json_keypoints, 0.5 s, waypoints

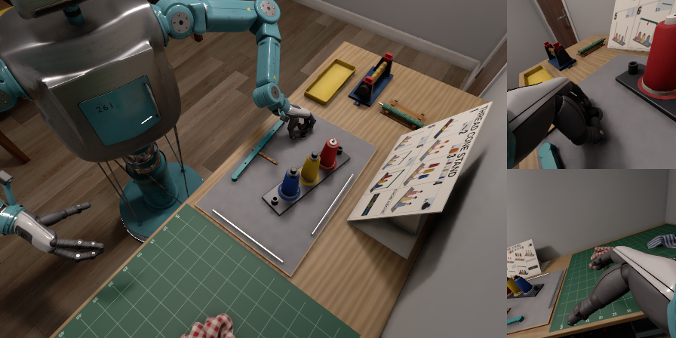R 448 -205 209, 10 86 -50, 99 -12 0, 96, tips 15 -12 123, 21 106 124, 4 106 125. L 424 488 14, 38 -2 -92, -5 -100 0, 15, tips 17 -26 106, 17 -68 107, 6 -43 74. Base. Camera 878 -73 860, -44 33 -84, 59 81 1
{"right": {"points": [435.3, -308.1, 269.5, 390.2, -198.0, 209.5, 505.3, -212.1, 209.1], "thumb": [15.0, -12.0, 123.1], "index": [21.2, 105.6, 124.2], "middle": [4.1, 106.3, 125.3]}, "left": {"points": [377.3, 490.5, 124.5, 422.7, 471.2, 13.7, 424.4, 505.8, 13.8], "thumb": [17.3, -25.9, 105.9], "index": [17.3, -67.7, 107.1], "middle": [6.4, -43.4, 74.0]}, "base": [0.0, 0.0, 0.000]}

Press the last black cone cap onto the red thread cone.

{"right": {"points": [435.5, -308.2, 269.1, 390.4, -198.1, 209.1, 505.5, -212.2, 208.8]}, "left": {"points": [379.7, 491.2, 119.1, 426.0, 474.8, 8.8, 427.4, 501.9, 8.7], "thumb": [17.3, -31.0, 106.4], "index": [17.7, -61.7, 107.6], "middle": [6.2, -43.4, 74.7]}, "base": [-0.2, 0.5, 0.000]}
